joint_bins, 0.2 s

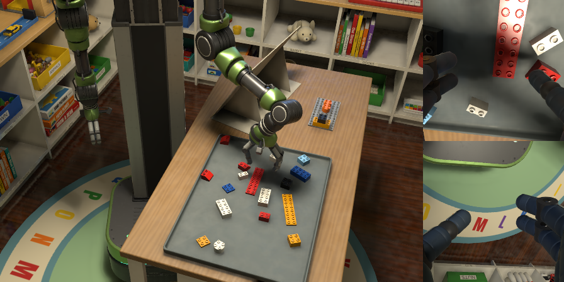R joints -11 -29 30 0 -18 0, -78 -252 627, 38 8 -92, 90 19 39, 45, tips 0 -32 145, 12 30 147, -12 30 147. L joints 38 -4 84 19 -112 32, 333 380 850, 3 6 -100, -38 -92 -7, 71, tips 0 45 146, 12 -44 147, -12 -44 146. Torso joints 803. Base. Camera 1532 134 1989, -76 5 -65, 5 100 1

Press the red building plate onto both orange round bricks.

128 128 128 128 128 128 92 128 128 128 128 128 128 128 128 128 121 132 119 132 133 133 145 128 128 128 128 128 128 128 128 128 128 128 128 128
